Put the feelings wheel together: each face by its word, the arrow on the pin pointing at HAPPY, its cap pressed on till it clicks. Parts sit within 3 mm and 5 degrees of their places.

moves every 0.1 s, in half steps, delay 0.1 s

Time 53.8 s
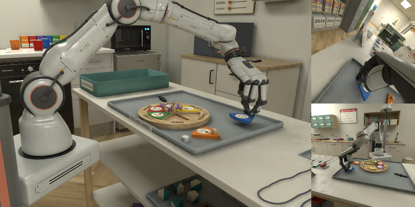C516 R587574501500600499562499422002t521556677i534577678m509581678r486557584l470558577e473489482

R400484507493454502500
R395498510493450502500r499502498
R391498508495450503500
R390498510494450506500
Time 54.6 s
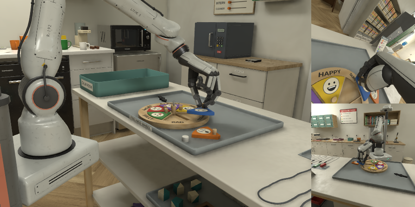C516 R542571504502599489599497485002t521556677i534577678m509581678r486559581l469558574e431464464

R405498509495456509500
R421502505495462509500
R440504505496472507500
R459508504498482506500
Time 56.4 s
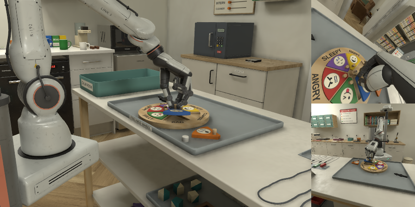C516 R519573506500599484597504522002t522555677i534577678m509580678r486560582l469558574e412463452

R498516499507504498500
R498520499
R499518502
R501510504
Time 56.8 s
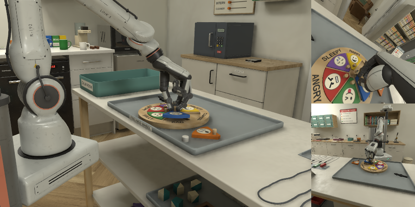C516 R519575506501599487598502520002t522555677i534577678m509580678r486560582l469558574e412463452

R500504508
R498500506504500501500
R499502504510500501500
R499504496515500500500i499498499
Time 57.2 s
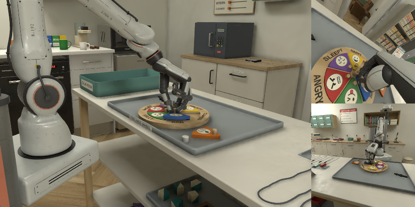C516 R519578508500599488598502520002t521555677i534576678m509580678r486560582l469558574e413462453

R500506494513500500500i499498500
R501504496508500500500
hold
hold
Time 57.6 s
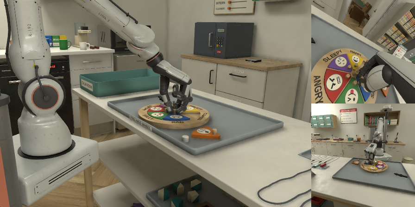C516 R519578507500600496598501521002t521555677i534576678m509580678r486560582l469558574e411463452

R500490500
R500480500498500499500
R500480500494500500500
R501486498488500498500
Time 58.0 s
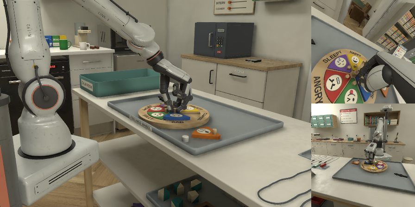C516 R519577507500600496598501521003t522555677i534576678m509580678r486560582l469558574e410463451

R501492498488500498500
R501494498492500500500
hold
hold
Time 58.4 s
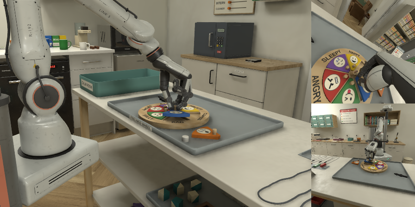C516 R519574507501599489598502520003t522555677i534577679m509580678r486560582l469558574e411463451

hold
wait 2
R497506497504494499500
R495510494507490496500
R497514495
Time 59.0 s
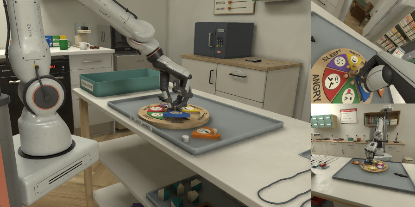C516 R519575506501599490597501523003t522555677i534577679m509580678r486560582l469558574e410463451

R499514502501498498500
R500510506
R498504508
R498502506504500501500
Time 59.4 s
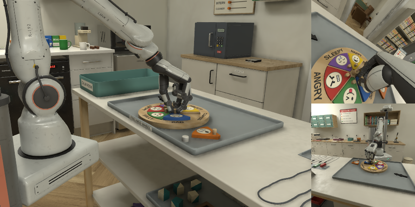C516 R519578507503600491597499525003t522555677i534577679m509580678r486560582l469558574e411463451

R499502502510500501500
R499504496515500500500
R500506494515500500500
R501506496
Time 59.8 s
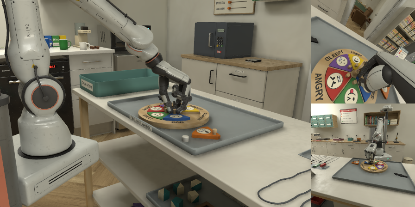C516 R519578507502600498597498525002t522555677i534576678m509580678r486560582l469558574e410463451

hold
R500502500
hold
Rt501505498i500498499
R500504500t500502500i500499500m500499500
Rt500499500i500501500m500501500
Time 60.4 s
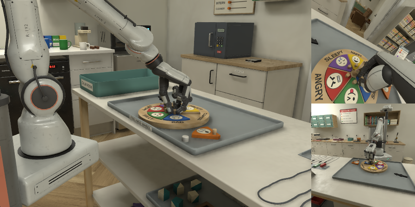C516 R519579507502600501597498525002t522554677i534576678m509580678r486560582l469558574e409463451

R500502500t500499500i500502500m500502500
R500496500t500498500i500503500m500502500
R500482500t500497500i500503500m500502500
R501470498500498500500t500494500i499507500m500505500r500499502l500499502
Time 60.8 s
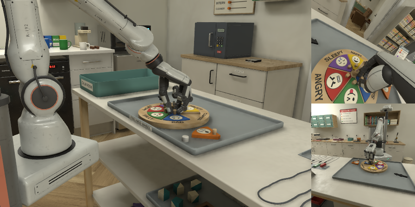C516 R519578507502600500597498525007t521552677i534579678m509582678r486560582l469558574e409463451

R505476491500490500500t500490500i500512500m500510500l500500504
R512488483499484502500t500491500i500511500m500509500r500496505l500500505
R518494476499480502500m500504500r500496505l500500504
R518494476500478500500m500501500r500497505l502497505
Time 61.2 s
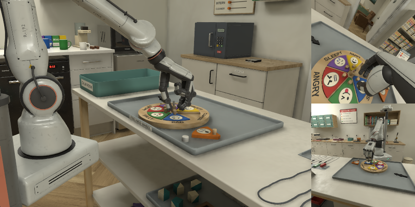C516 R520574505501600500594499533028t521542677i534591678m509592678r486556586l469558579e407463450

R516496476500478500500r500500503l501498505
R516496476500478500500r500501502
R518498474500476500500r500501502
R519500472500476500500r500501502
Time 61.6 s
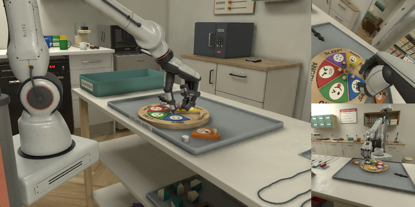C516 R524573499501600500587499549030t521541677i534592678m509592678r486556591l469556584e408463452

R519500472500476500500r500501502
R519498472498474499500r500501502
R520500469498470499500
R527500460500462500500
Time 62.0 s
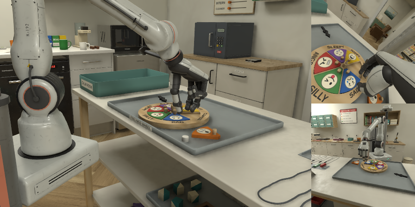C516 R528573493501600500576499565030t521541677i534592678m509592678r486557593l469556584e414462454

R536500450500454500500
R541500441499448502500
R545502434499440502500
R548502431499436502500
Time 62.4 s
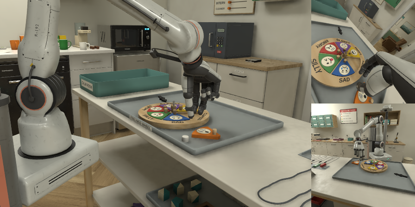C516 R536573482501600500548499588030t521541677i534592678m509592678r486557593l469556584e429463454

R549502429499434502500
R543504434497440503500
R538506443497450503500
R527510460497464503500
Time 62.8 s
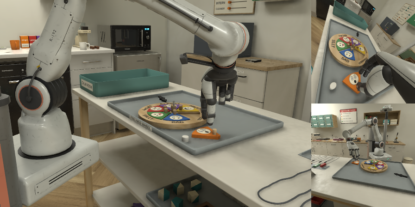C516 R546573468501600501504499600030t521541677i534592678m509592678r486557593l469556584e452471449

R513514477498478501500
R505512491498488501500
hold
hold
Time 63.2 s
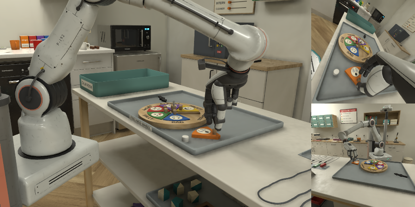C516 R550575463500600500489500599030t521541677i534592678m509592678r486557593l469556584e463476447

R498498499
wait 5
R498498501
hold
R498498501
R498498501
hold
Rt500501500i500499500m500499500
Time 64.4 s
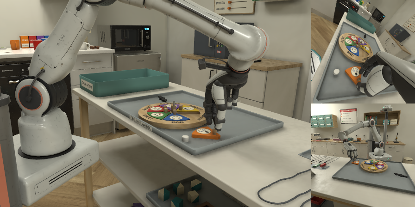C516 R549575463500600500489500599030t521541677i534592678m509592678r486557593l469556584e463476447

R498502501t500506500i500494500m500495500
R497508503m500495500
R497516503t500505500i500494500m500495500
R498522501t500505500i500494500m500495500
R498522501t500505500i500494500m500495500
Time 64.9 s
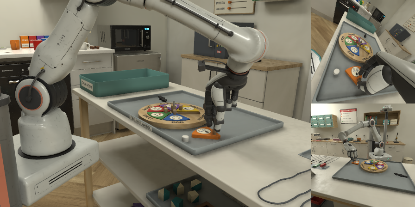C516 R549577464500600500489500599018t521547677i534586678m509587678r486557593l469556584e463477447

R498516501t500505500i500494500m500495500
R498508501t500505500i500494500m500495500
Rt500505500i500493500m500495500
R498500499t500501499i500496499m500499499
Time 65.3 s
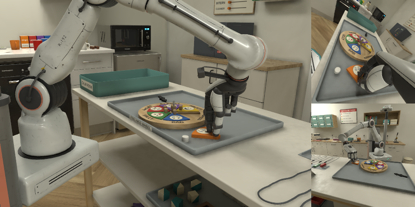C516 R549581464500600500489500599006t522552677i534578679m509581678r486557593l469556584e465477447

Rt500505498i499498498m500498498r500500499l501500499
Rt500508497i499498498m500497498r500500496l501501496
R500498500
R499494502t501506498r500500496l501501496
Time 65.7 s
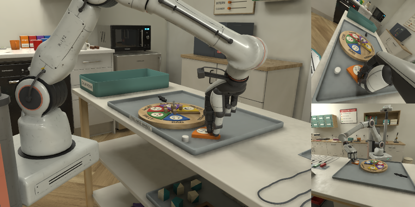C516 R549581464500600500489500599003t521554676i534576678m509580678r486557592l470556583e465477447

R498484501r500500496l500501497
R498472501r500501496l500501497
R496456507501512498500r500501496l500501497
R490444518499530498500
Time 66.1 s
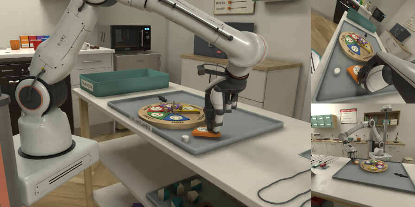C516 R549579464500600500489500599003t522554676i534576678m509580678r486557586l470558578e464477447

R485450527499546498500r499501497l500500497
R481474534499556496500
R481492536499562496500
R480498538500562494500r500502499
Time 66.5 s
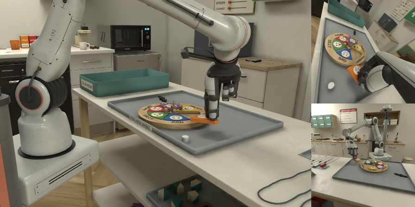C516 R547570469501600499520501598003t522554676i534576678m509580678r486558582l469558575e449469450

R480498538500562494500
R480498538500562494500
R481498534502558492500
R482500530502550492500
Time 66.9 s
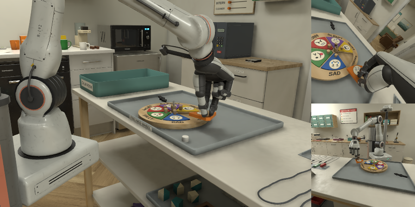C516 R543570477503600498562500578003t522554676i534576678m509580678r486560582l469558574e431464454

R485500527500546494500
R489498524499538496500
R490498520499530496500
R491500516499524496500
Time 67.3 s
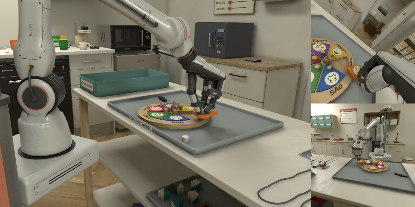C516 R541570483505600497586497552003t522554676i534576678m509580678r486560582l469558574e419462455

R493500515501524496500
R493498515501524498500
R491498516501524498500
R493498517501524498500
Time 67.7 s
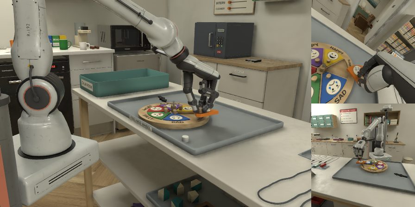C516 R539570486507600497594495535003t522554676i534576678m509580678r486560582l469558574e415462454

R493498515501522498500
R493500515501522498500
R491500514501524496500
R491500514501526496500
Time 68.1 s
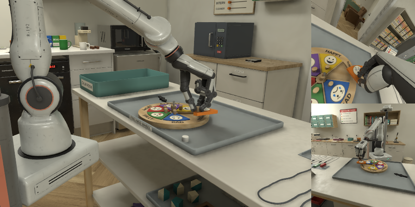C516 R538570489508600496598493518003t522554676i534576678m509580678r486560582l469558574e413462454

R493498517503530497500
R492498519503534497500
R492498520501536496500
R487500528501544496500
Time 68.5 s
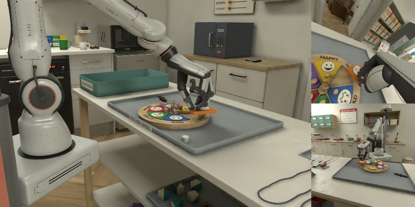C516 R536570492509600496599491496003t522554676i534576678m509580678r486560582l469558574e413462453

R486500533504554495500
R484500537504560495500
R483500536504562495500
R482502538506564495500m499496498
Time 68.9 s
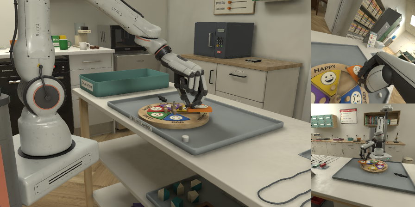C516 R533569499512599495590487459003t522554676i534576678m509580678r486560582l469558574e420463457

R483502536506562495500
R483502535506558495500
R484502533506556495500
R485508527505546497500
